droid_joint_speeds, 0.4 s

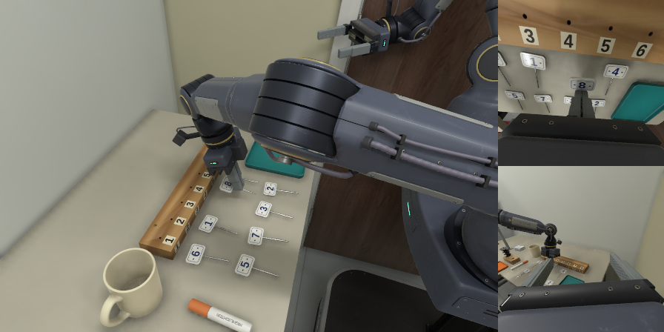R joints 30 13 -18 136 92 71 16, 409 -265 281, 82 55 -15, 55 -83 1, 110. L joints 5 75 34 62 134 -80 43, 531 60 48, -32 -3 -95, 9 -100 0, 1. Torso joints 541. Camera 349 544 553, 23 -72 -66, -94 -34 3

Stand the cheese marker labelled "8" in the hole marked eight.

[0.00, 0.00, 0.00, 0.00, 0.00, 0.00, 0.00, 0.00, -0.22, -0.30, -0.09, 0.48, -0.37, 0.59, 0.52, 1.00, 0.000]
